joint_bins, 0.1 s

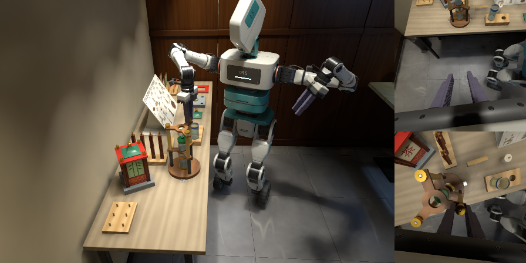R joints 121 23 -116 72 -59 88 135, 541 -158 296, 0 0 -100, -100 5 0, 26. L joints 111 91 -75 112 -59 97 -28, 361 350 368, 25 -43 -87, -86 -50 0, 36. Torso joints 339. Base. Camera 1631 458 1060, -73 -38 -56, -45 89 -3

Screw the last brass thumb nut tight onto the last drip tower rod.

131 127 123 128 132 126 162 71 128 128 128 128 128 128 128 72 128 128 128 128
